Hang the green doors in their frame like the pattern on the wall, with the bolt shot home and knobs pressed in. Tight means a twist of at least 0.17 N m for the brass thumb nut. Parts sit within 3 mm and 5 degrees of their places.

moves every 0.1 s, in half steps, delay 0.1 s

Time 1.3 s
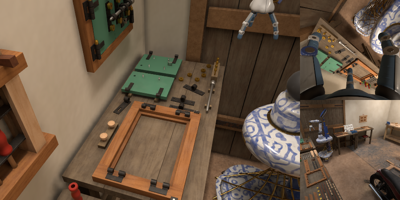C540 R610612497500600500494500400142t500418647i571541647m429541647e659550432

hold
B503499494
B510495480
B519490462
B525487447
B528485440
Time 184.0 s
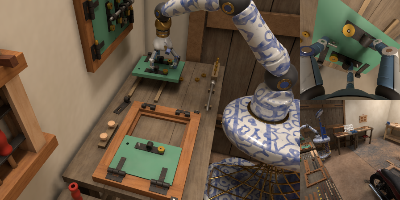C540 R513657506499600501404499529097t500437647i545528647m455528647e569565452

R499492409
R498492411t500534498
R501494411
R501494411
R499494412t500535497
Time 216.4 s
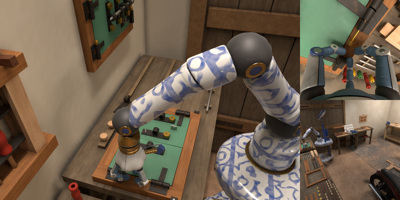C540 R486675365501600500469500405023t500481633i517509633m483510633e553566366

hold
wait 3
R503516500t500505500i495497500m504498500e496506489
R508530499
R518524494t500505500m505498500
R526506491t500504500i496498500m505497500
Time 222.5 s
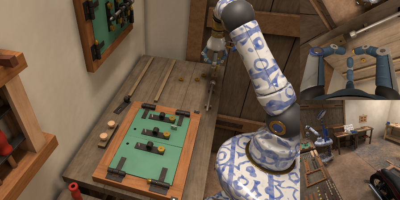C540 R577660512500600499404500470024t500480633i517510633m483510633e567573436

R529534555502512501500
R515536532
R505528512503502500500
R499516502
hold
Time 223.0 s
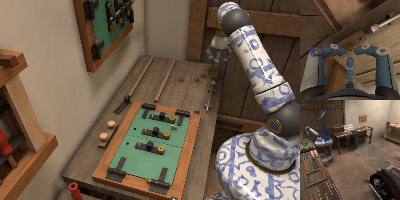C540 R584667525500600499402500479024t500480633i517510633m483510633e571583448

R500500500
hold
hold
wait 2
R498512499
R500524497
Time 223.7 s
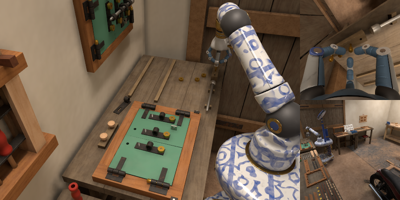C540 R584668525500600500402500479024t500480633i517510633m483510633e571583448

R500526497
R500520497
R500512500
hold
hold
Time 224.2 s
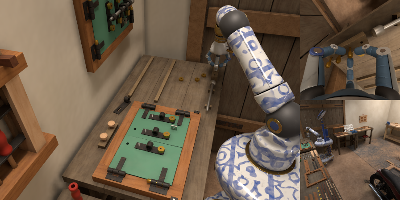C540 R584673525500600500402500479024t500480633i517510633m483510633e570585448

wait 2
Rt500504500i497498500m503498500
Rt500506500i495497500m505497500
hold
Rt500505500i495497500m505497500
Rt500504500i495497500m505497500
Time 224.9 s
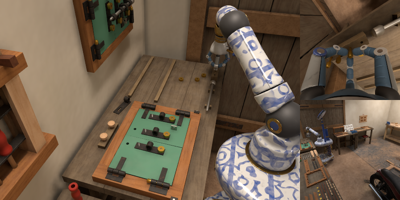C540 R584673525500600500402500479012t500486633i513507633m488507633e570585448

Rt500504500i495497500m505497500
Rt500501499i497499498m502498498
Rt500503497i495497495m505497495
Rt500503496i494497494m506497494
hold
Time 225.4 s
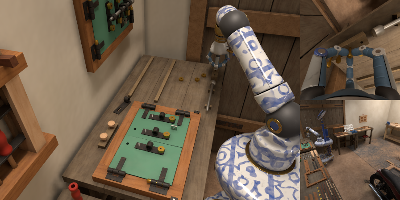C540 R584673525500600500402500479009t500488633i511506633m489506633e570585448

Ri495497497
Rm505498497
hold
R500494500
R500476500e497496495
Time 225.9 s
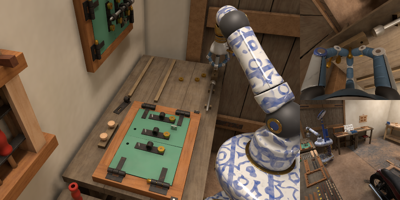C540 R584673525500600500402500479009t500487632i511506632m490506632e570585448

R500456500
R500442500t500502499i496498497m504498497
R497436497
R487432478498498499500
R473436455498496496500
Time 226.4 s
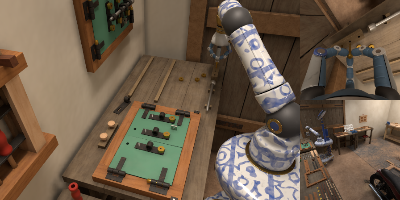C540 R583659524500600500402500479009t500487632i511506632m489506632e571581446

R459458428498492493500e468454433
R448484410495490490500
R442498402494490489500
R442502399494490489500
R442502399495490490500
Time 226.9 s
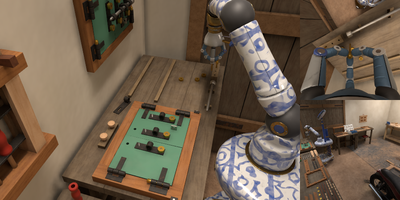C540 R570652500508600498405507471009t500487632i511506632m489506632e563567424

R442500399495490490500e483470422
R442500399494490489500
R443500401494490489500
R443502401494490489500
R442500399494490489500
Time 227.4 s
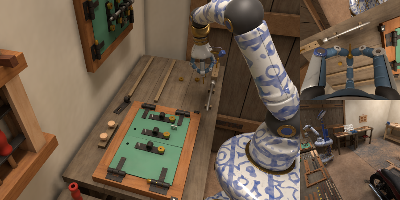C540 R556652477516599496408514463009t500487632i511506632m489506632e561561407

R441500401492490491500e499490443
R443500401492490491500e498494448
R443502401492490491500e497494452
R442500402492490491500e497496458
R442500402492490491500e494500461
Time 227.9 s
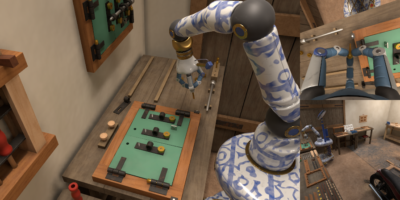C540 R539652448527596492414520452009t500487632i511506632m489506632e561558390

R443500401494490492500e493504462
R443500401492490491500
R443500401492492491500
R442502402491492492500
R442502402491492492500
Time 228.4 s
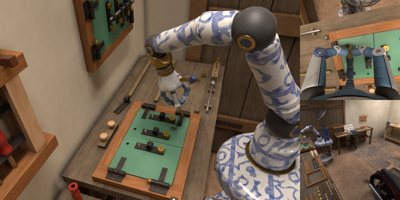C540 R524652421536593489421524444009t500487632i511506632m489506632e558559381

R442500402491490492500e471522464
R442500402491490492500
R442502402491492492500
R444502403491492492500
R442502402491492492500m503498498
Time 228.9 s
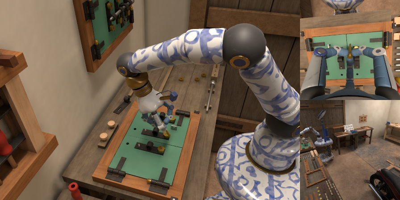C540 R509652395544589487428526435009t500487632i511506632m489506632e550566372

R444506406491492492500e460542470
R454530425492494493500e460546473
R466556444494496498500e462546480
R481564473e471538488
R491558492
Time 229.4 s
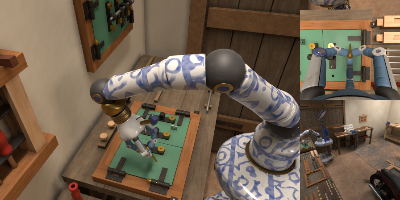C540 R499660377549586485433526430009t500487632i511506632m489506632e542576366

R488544505499500507500
R479530509502500513500
R477522509506500518500
R478518507507500519500
R482516506506500521500
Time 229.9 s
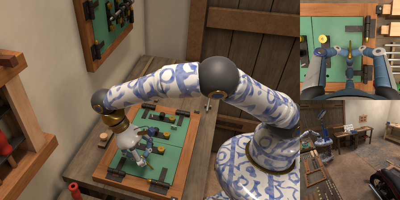C540 R494670378541590487431522431009t500487632i511506631m489506633e539580365

R486516504506500521500
R490514505507500522500i497498499m506497496
R493512502507500522500
R496512502507500522500
R496512502507500522500
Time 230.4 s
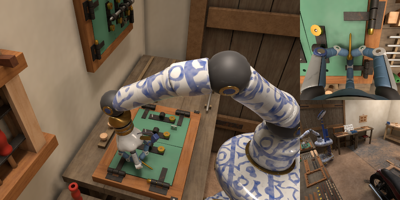C540 R490675380521597493428511432007t500488631i510505631m490506632e545574363

R496512502507500519500t500502499i497498498
R496510502506500518500t500502499
R496512502505500515500i499499500m501500500
R499512502505500515500t500500501i500500501m500501501
R499512502504500514500
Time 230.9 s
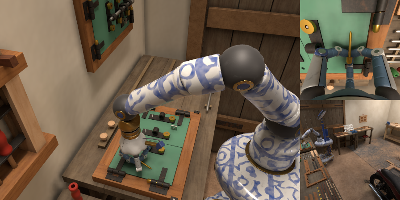C540 R489678380507600498426504432002t500490631i508504630m493504630e549571361

R499508502504500511500i499500500
R500504500502500507500t500501501i499500502m500500502
Rt500504501i497499502m502498502
Ri497498501m503498501
Rt500505500i496498500m504498500
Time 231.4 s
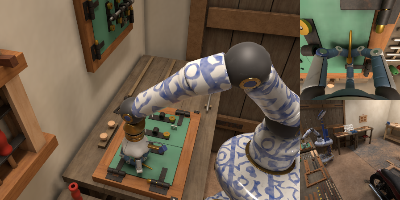C540 R488679380500600500426500432001t500491633i507504633m493504633e551569361

Rt500501499i498499498m502499498
Rt500498499i501501498m499501498
Rt500493499i506503499m494503499
Rt500489500i509505499m491505499
Rt500491500i508505500m491505500
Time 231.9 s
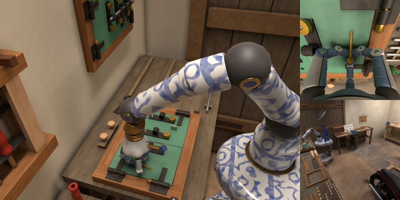C540 R488679380500600500426500432007t500488633i510505633m491506633e551569361

hold
Ri503502500
hold
hold
hold
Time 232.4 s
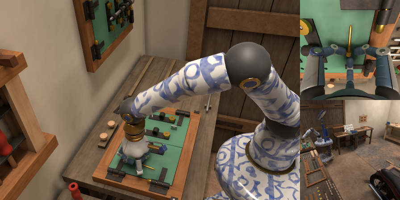C540 R488679380500600500426500432023t500481633i517510632m483510633e551569361

R500486500500494500500e507496495
R501474498500484500500
R505478497500466500500
R507490498500454500500
R507496498500454500500
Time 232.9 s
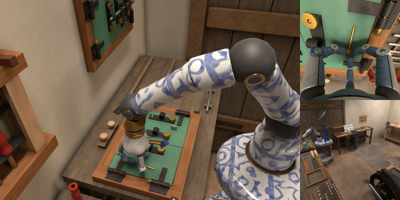C540 R489676380500600500439500421023t500481633i517510633m483510633e553567361

R506498500500462500500
R506498500500472500500
R504500498500482500500
hold
R500500500500498500500
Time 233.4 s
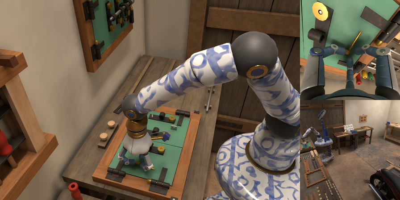C540 R490675380500600500463500407023t500481633i517510633m483510633e555565364

hold
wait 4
R506508500
R510516498500502500500
R507520498
R504518498
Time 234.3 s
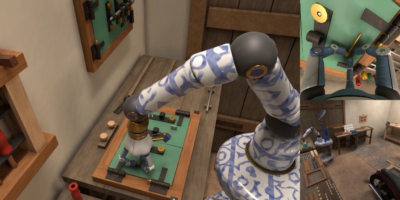C540 R491677380500600500462500407023t500481633i517510633m483510633e554565364

hold
hold
R500500500
hold
hold
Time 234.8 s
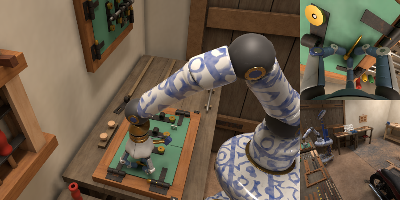C540 R492680379500600500462500407023t500481633i517510633m483510633e553566364

hold
Rt500506500i496498500m504497500
hold
Rt500505500i496498500m505497500
Rt500499500i496497500m500500499
Ri496497500
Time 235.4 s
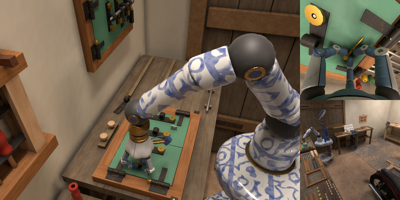C540 R492679379500600500462500407015t500485633i513508633m486508633e553566364

Ri496497500m499500499
Ri495497500
Ri495497500
Ri495497500
Rt500501499i499500499m501500500
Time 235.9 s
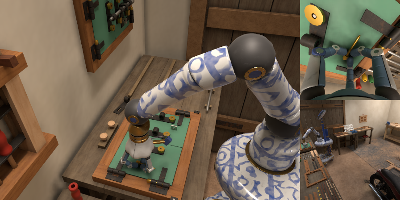C540 R492680379500600500462500407011t500484633i507504633m486508632e553566364

Rt500504498i497499497m504498498
Ri497498496m505497497
Rt500504498
hold
Ri498498499
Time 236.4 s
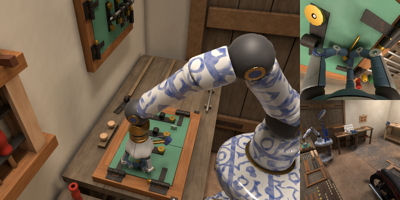C540 R492680379500600500462500407006t500486632i504503631m489507630e553566364

hold
Rt500503499
R497484500
R494458500e515490497
R472448499498498499500
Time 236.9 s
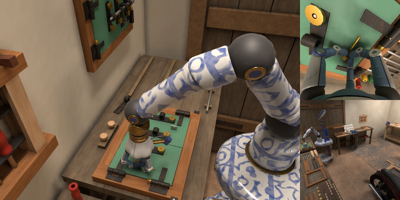C540 R491678379500600500462500407005t500486632i504503631m489507630e554566364

R436458497500496497500
R408476497500496497500
R396490495498494496500
R393498495497494497500
R395502496498494499500
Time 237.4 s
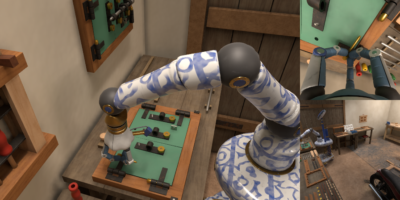C540 R474669379503600500465501406005t500486632i503503631m489507630e545573364

R409506495498496499500t500503498i498497498m502498499e433582513
R426512497498496499500
R447522497
R469530499
R484532500
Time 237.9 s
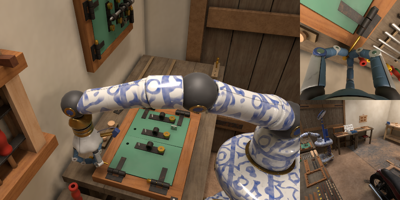C540 R453672378506600499469501405005t500486632i503503631m490507631e529593369

R493530499499500502500
R497520500
hold
hold
hold
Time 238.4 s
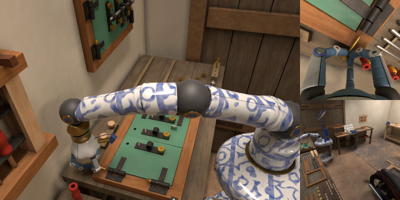C540 R450678378505600498469500405005t500486632i503503631m490507631e526598370

R500500500
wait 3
R504500498500496497500
R505500497498494493500
R507500495497494492500
R508500497497494495500
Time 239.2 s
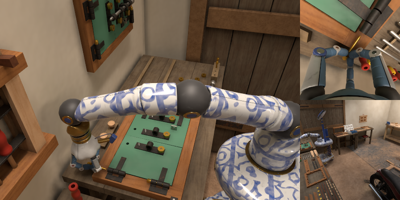C540 R451678377508600498472500404005t500486632i503503631m490507631e525599370

R511500496498496496500
R511500496
R514500496
R518498494
R521498494
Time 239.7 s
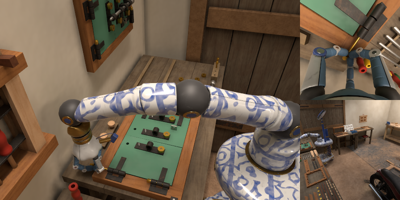C540 R454678376510599497474500403005t500486632i503503631m490507631e527596369

R521498494
R521498494
R518500494
R511500496
hold
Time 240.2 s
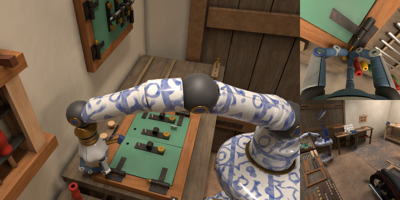C540 R459678374510599497474500403005t500486632i503503631m490507631e530592367

hold
Rt500503499i498496497m502498499
hold
hold
Rt500502499i499498498m501499499
Rt500500499i499500500m499500500
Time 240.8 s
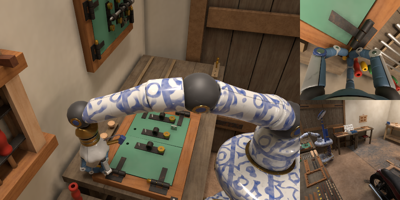C540 R460678374510599497474500403005t500486632i503503631m490507631e530591367

Rt500499500i501501500m499501500
Rt500498500i502501500m498501500
Rt500498500i503501500m498501500
Rt500497500i503501500m497501500
Rt500496500i509504501m496502501
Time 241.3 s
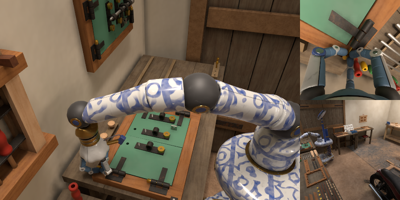C540 R460678374510599497474500403009t500484632i505505631m488508631e530591367

Rt500498500i510505501m497501501
Rt500499500m498501501
Ri505502501
Rm499500501
hold
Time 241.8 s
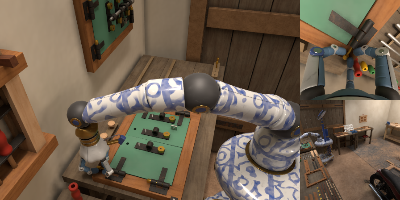C540 R460678374510599497474500403021t500481632i515509632m485509632e530591367

hold
R492484501502502504500
R482472503502504507500
R471480506502504510500
R462494507505506512500
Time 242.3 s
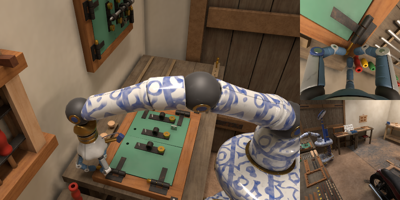C540 R456674375506600498472500404022t500481632i516509633m484509633e530591367

R466500505504506511500
R478500504502504507500
R489500504502502504500
R496500502500500503500
hold
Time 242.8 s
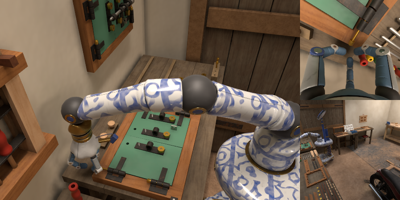C540 R450675376500600500469500405022t500481632i516509633m484509633e529593368

R502500501
hold
hold
hold
R504516498t500505500i496498500m504498500
R510530498e499506486
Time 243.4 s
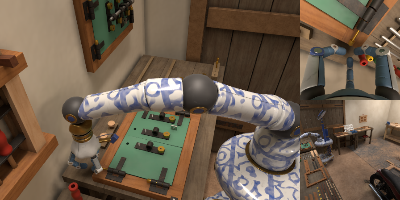C540 R450675376500600500469500405021t500481632i516509633m484509633e529593368

R518524494t500505500i496498500m504498500
R526506491t500504500i496497500m504498500
R529496491t500502499i496498498m504498498
R529496491t500508494i488493490m513493490
R525498493t500515489i481489482m519489482
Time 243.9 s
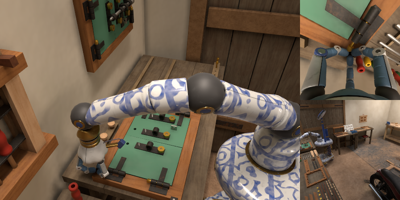C540 R456679374500600500469500405007t500488632i510506632m490506632e532590364

R520498496t500513491i484490486m516490486
R511500496t500508495i488494491m512493491
Rt500496504i503502504m496502504
hold
Rt500496504i504503504
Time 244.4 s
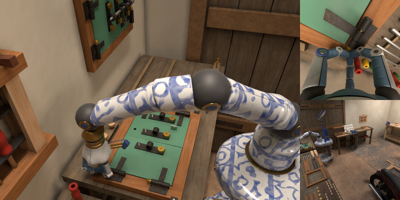C540 R459678373500600500469500405002t500491631i508504631m492504631e535586363

R503500500t500497503m498502502
R503488500i501501501m499501501
R500476500t500497502
R496474502
R492482503t500500499
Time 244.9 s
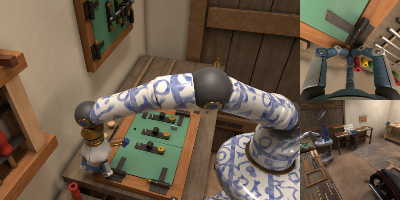C540 R459675373500600500469500405007t500488634i510506633m490506633e535585363

R493492502t500501499
hold
hold
Rt500501500
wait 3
R502470504t500495500i504502500m496502500
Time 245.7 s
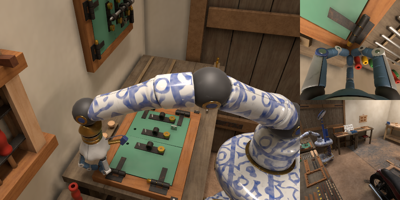C540 R458674373500600500469500405006t500489633i510506633m490506633e535585364

R506442508500502500500t500491500i507504500m492504500
R525432529500506500500i507504500m493504500
R543440554501510498500
R559462575501514498500e541448517
R567486585500516500500e540454518
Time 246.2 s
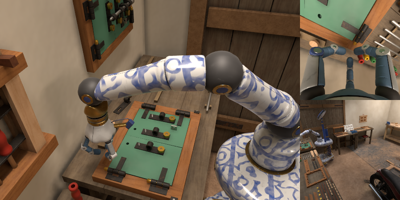C540 R465660382500600500464500407023t500480633i517510633m483510633e541577366

R568498586500516500500
R569500589501516498500
R570498587501516498500
R570498587500516497500
R570498587500516497500
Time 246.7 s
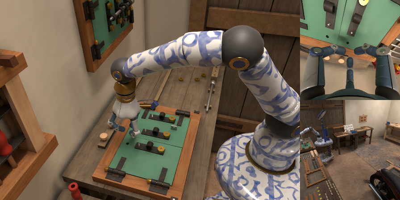C540 R483659404499600500451500413024t500480633i517510633m483510633e551566373

R567500587501516498500e523480525
R568500586501516498500e522482524
R568500586501516498500e519486527
R569498589501516498500e518488531
R569498589500516500500e515490532
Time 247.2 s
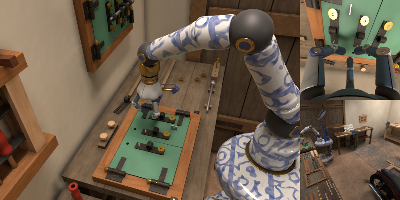C540 R504660430500600500437500422024t500480633i517510633m483510633e559559383

R568498586500516500500
R568500586501516498500
R568500586501518498500
R567500587501518498500
R568498586501516498500
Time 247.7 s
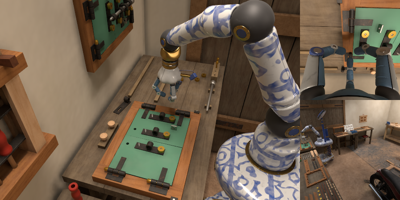C540 R522659453500600500426500433024t500480633i517510633m483510633e561558393

R568498586501516498500e493508539
R567500587500516500500e490512542
R567500587500516500500e491514547
R570500587503516500500e495516551
R570500587503516500500e495520554
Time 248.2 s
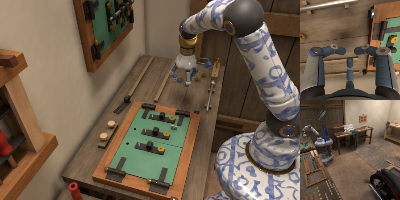C540 R541659476500600500417500445024t500480633i517510633m483510633e559561406

R567500587501516498500
R567498587500516500500
R568498586502516501500
R570500587503518500500
R568500586501516498500e506538569
